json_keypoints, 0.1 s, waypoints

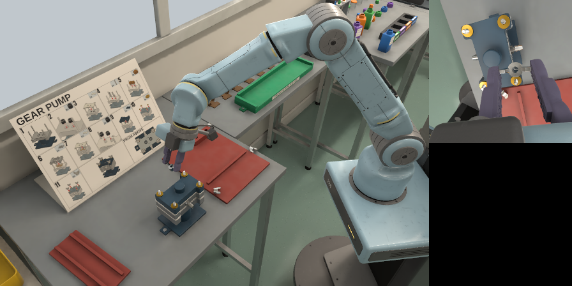R 659 16 188, 28 28 -92, 64 -77 -4, 30. Base. Camera 641 688 884, -9 -73 -68, -99 12 0
{"arm": {"points": [626.1, -17.1, 298.2, 643.2, 35.3, 188.7, 675.6, -3.3, 186.8]}, "base": [0.0, 0.0, 0.000]}

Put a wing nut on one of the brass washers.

{"arm": {"points": [633.7, -3.2, 290.5, 673.1, 48.5, 189.1, 687.4, 32.5, 188.7]}, "base": [0.4, 0.3, -0.001]}
